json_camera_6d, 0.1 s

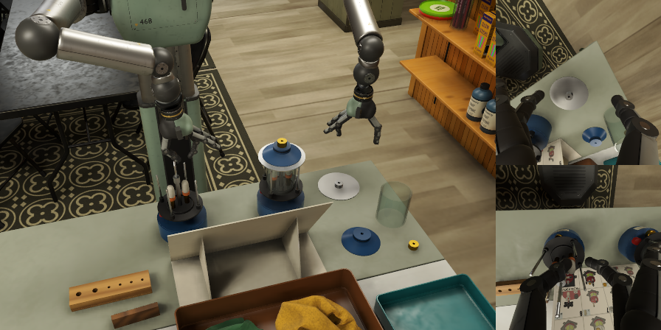R -188 -27 1481, 12 75 65, 94 -29 16, 19, tips 0 -19 145, 23 101 131, 0 18 147, -23 102 129. L 362 -96 1674, 2 78 62, 92 23 -32, 106, tips 0 63 145, 23 -102 129, 0 -61 147, -23 -101 131. Base. Camera 1146, -2 -78 -63
{"right": {"position": [-0.188, -0.027, 1.481], "rotation": [-0.312, -0.593, 0.742, 0.943, -0.292, 0.163], "gripper": 0.019, "thumb": [0.000, -0.019, 0.145], "index": [0.023, 0.101, 0.131], "middle": [0.000, 0.018, 0.147], "ring": [-0.023, 0.102, 0.129]}, "left": {"position": [0.362, -0.096, 1.674], "rotation": [0.389, -0.580, 0.716, 0.921, 0.225, -0.317], "gripper": 0.106, "thumb": [0.000, 0.063, 0.145], "index": [0.023, -0.102, 0.129], "middle": [0.000, -0.061, 0.147], "ring": [-0.023, -0.101, 0.131]}, "base": [0.000, 0.000, 0.000]}

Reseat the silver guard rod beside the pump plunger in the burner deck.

{"right": {"position": [-0.188, -0.023, 1.484], "rotation": [-0.312, -0.593, 0.742, 0.942, -0.292, 0.163], "gripper": 0.019, "thumb": [0.000, -0.019, 0.145], "index": [0.023, 0.103, 0.129], "middle": [0.000, 0.018, 0.147], "ring": [-0.023, 0.102, 0.130]}, "left": {"position": [0.362, -0.096, 1.674], "rotation": [0.388, -0.581, 0.716, 0.921, 0.225, -0.317], "gripper": 0.106, "thumb": [0.000, 0.062, 0.145], "index": [0.023, -0.102, 0.129], "middle": [0.000, -0.061, 0.147], "ring": [-0.023, -0.103, 0.128]}, "base": [0.000, 0.000, 0.000]}
